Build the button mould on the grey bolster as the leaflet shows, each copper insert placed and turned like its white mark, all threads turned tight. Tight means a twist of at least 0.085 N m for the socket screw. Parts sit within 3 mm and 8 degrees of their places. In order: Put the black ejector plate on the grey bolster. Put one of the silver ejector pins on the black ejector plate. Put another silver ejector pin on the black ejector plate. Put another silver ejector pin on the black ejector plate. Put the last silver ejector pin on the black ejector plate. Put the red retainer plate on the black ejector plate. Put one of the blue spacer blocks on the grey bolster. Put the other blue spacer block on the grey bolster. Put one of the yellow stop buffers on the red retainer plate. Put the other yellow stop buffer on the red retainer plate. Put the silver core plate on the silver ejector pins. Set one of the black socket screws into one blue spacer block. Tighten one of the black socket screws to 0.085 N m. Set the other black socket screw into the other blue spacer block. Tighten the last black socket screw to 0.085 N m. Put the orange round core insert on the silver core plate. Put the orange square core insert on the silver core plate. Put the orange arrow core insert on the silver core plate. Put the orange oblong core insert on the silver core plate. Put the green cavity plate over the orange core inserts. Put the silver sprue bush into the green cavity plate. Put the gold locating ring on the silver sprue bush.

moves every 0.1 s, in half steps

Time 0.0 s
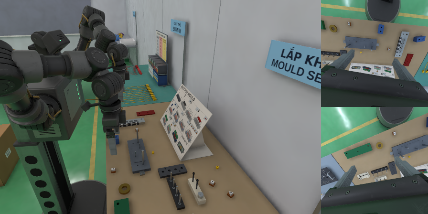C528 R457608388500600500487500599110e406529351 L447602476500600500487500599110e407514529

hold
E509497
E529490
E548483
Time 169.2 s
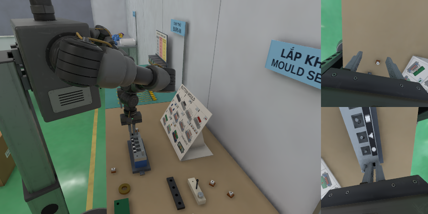C528 R456661474501600500404501473008e500568440 L441647532500600500597500526068e403540562

R500500500500544500500
R500500500500536500500
R500500500500520500500
hold
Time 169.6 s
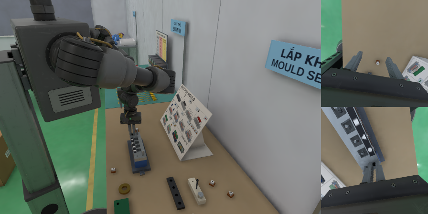C528 R456661474501600500400501493009e499569439 L441647532500600500597500526068e403540562

hold
R500500500500500500510
R500500500500500500508
hold
hold
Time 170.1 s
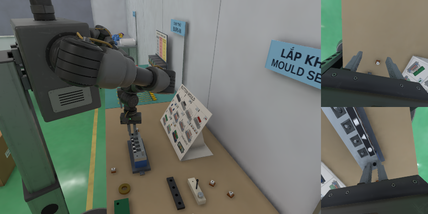C528 R456661474501600500400501494017e499569439 L441647532500600500597500526068e403540562

R500496500
R498484499e506474509
R502468497e511454515
R511456488501496498500e522450507
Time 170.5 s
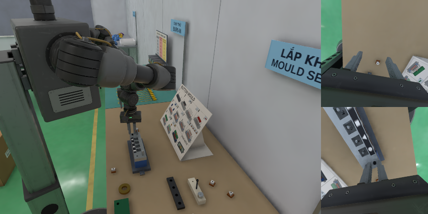C528 R457657474501600500400501494017e500564441 L441647532500600500597500526068e403540562

R522454477500492500500e534450495
R547468453500484500500e553450475
R569488429500476500510e572460449
R584498413499470502500
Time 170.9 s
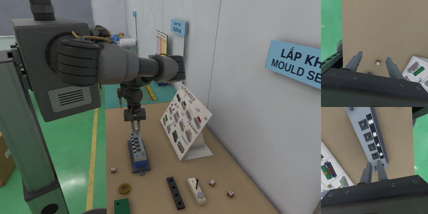C528 R465651465501600501402501482017e511555436 L441647532500600500597500526068e403540562

R591500406499466502500
R595500404500466500500
R596500402500466500500e575474391
R594500402498466499500
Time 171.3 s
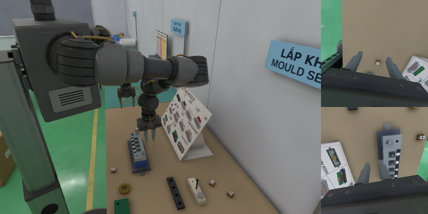C528 R485651445500600501409501459027e528551414 L441647532500600500597500526068e403540562

R594500402498466499500
R595500401499466502500
R595500401499466502500
R594500402500466500500e524488359
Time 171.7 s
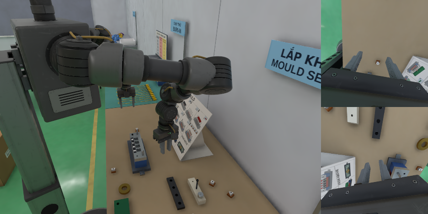C528 R505651425500600500422500438027e539546387 L441647532500600500597500526068e403540562

R594500402500466500500e513488361
R594500402500466500500e503482366
R590500410501466498500e492492375
R580502417500470497500e486500393
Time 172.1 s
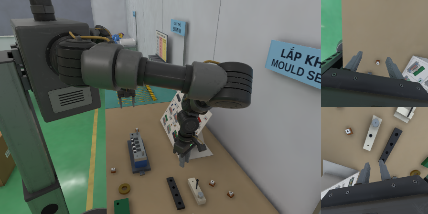C528 R525651405500600501439501421027e540543359 L441647532500600500597500526068e403540562

R565506431498476499500e487498426
R543510455500484500500
R524512478500492500500
R510510490498496499500
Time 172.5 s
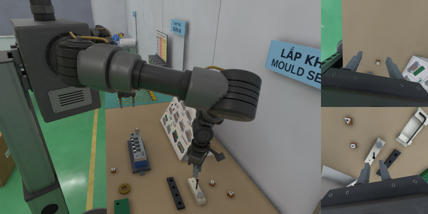C528 R535653395500600501449500414027e538543348 L441647532500600500597500526068e403540562

hold
hold
hold
R502508501
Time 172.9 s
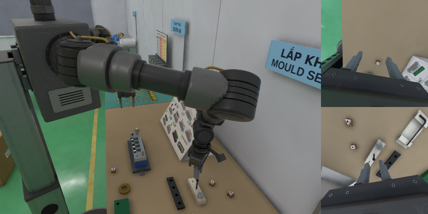C528 R535653394500600500450500413027e538544348 L441647532500600500597500526068e403540562

R503520502
R502532501
R500540500
R500534500
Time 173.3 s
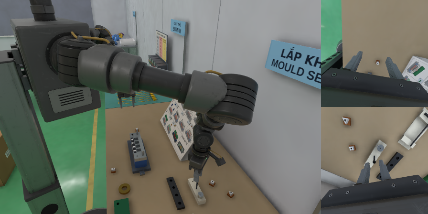C528 R536659395500600500450500413027e538547350 L441647532500600500597500526068e403540562

R500522500
R500508500
hold
hold
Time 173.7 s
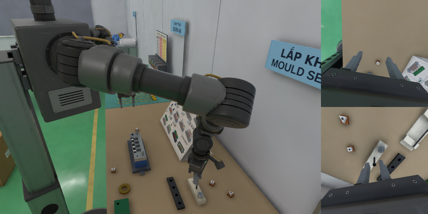C528 R536662395500600500450500413027e538549351 L441647532500600500597500526068e403540562

R500500500500500500474
hold
hold
hold
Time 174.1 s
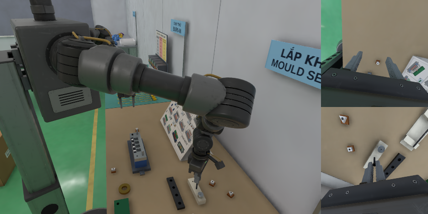C528 R536662395500600500450500413009e538549351 L441647532500600500597500526068e403540562

hold
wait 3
R500484500
R500468500
R500446500
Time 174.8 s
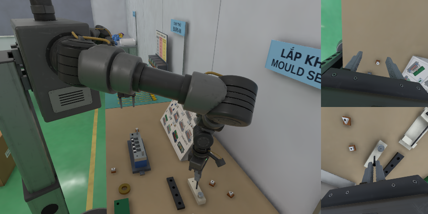C528 R536658395500600500450500413009e538548350 L441647532500600500597500526068e403540562

R497430500500498500500e503454482
R488414506500492500500e503444485
R476406512499482502500e504440491
R457420521499468502500
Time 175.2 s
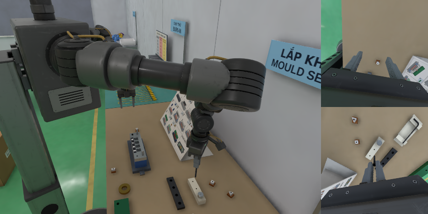C528 R533640397501600501458501409009e539537346 L441647532500600500597500526068e403540562

R439444532499454502500
R421470544500440500500
R411490551500430500500
R405498552500426500500
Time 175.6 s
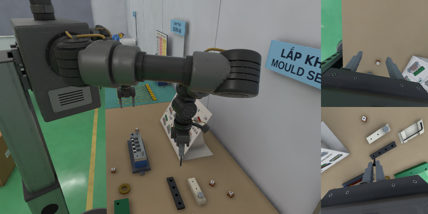C528 R516634405501600501502501400009e541534357 L441647532500600500597500526068e403540562

R405500552499426502500e510506611
R405500552499426502500
R405498552500426500500
R402500552500426500500
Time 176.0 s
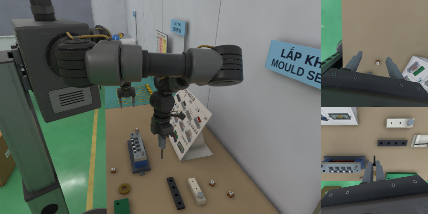C528 R496634416500600500553500415009e541536382 L441647532500600500597500526068e403540562

R403500551500426500500
R403500551500426500500
R409500550500430500500
R419502543500438500500
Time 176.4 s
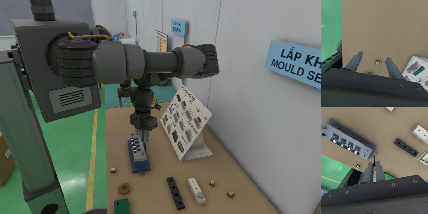C528 R477634426500600500588500453009e532541411 L441647532500600500597500526068e403541562

R432508535500450500500e450516589
R455526524500466500500e464526556
R475542514502480501500
R489542505502490501500
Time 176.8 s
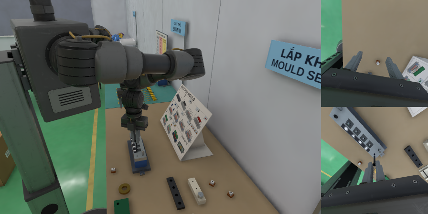C528 R468641431500600500596500474009e524547423 L441647532500600500597500526068e403541562

R498532499
R501516498
hold
hold
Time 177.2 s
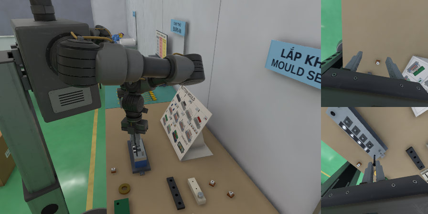C528 R468644431500600501597500474009e523551422 L441647532500600500597500526068e403540562

hold
hold
R501502498
R501506498
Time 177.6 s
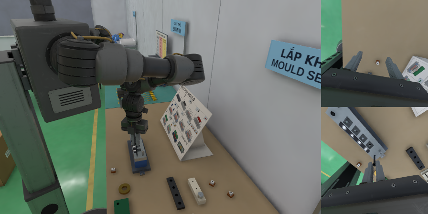C528 R468644431500600501597500474009e523551422 L441647532500600500597500526068e403541562

R500510500
R500510500
R500510500
R500510500
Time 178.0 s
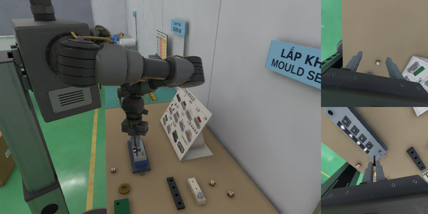C528 R468646431500600501597500474009e523553421 L441647532500600500597500526068e403541562

R500512500
R500512500
R500512500
R500510500
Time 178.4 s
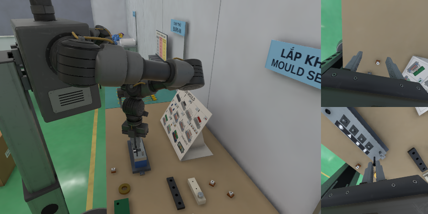C528 R468649431500600501597500474009e523555420 L441647532500600500597500526068e403541562

R500510500
R501510498
R501512498
R500512500
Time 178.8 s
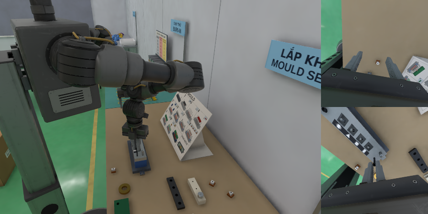C528 R468651431500600501597500474009e523557419 L441647532500600500597500526068e403541562

R500512500
R498510499
R498510499
R500510500
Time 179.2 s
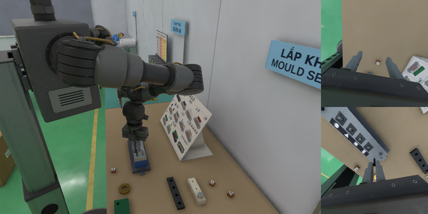C528 R468653431500600501597500474009e523560419 L441647532500600500597500526068e403541562

R500512500
R500512500
R500510500
R500510500
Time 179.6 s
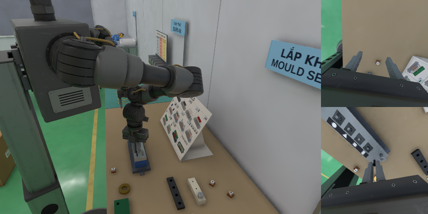C528 R468656431500600501597500474009e523562418 L441647532500600500597500526068e403541562

R500512500
R500512500
R500510500
R500510500
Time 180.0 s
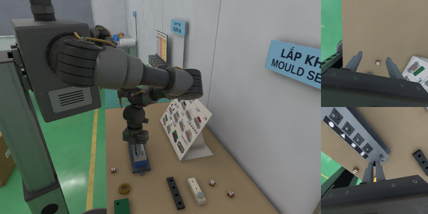C528 R468658431500600501597500474009e523564417 L441647532500600500597500526068e403541562

R500510500
R500512500
R498510499
hold
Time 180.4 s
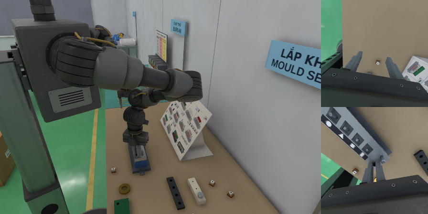C528 R468660431500600501597500474009e522565416 L441647532500600500597500526068e403540562

hold
R500502500500530500500
R500502500500562500500e498504499
R500502500500592500500
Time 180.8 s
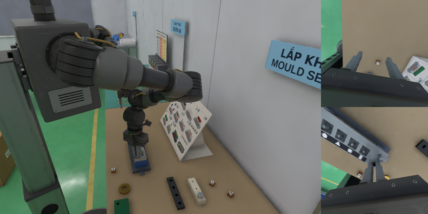C528 R468660431500600501585500447009e522566416 L441647532500600500597500526068e403541562

R500502500499610502500
R500502500499620502500
R500502500500624500500e500514490
R500502500500622500500
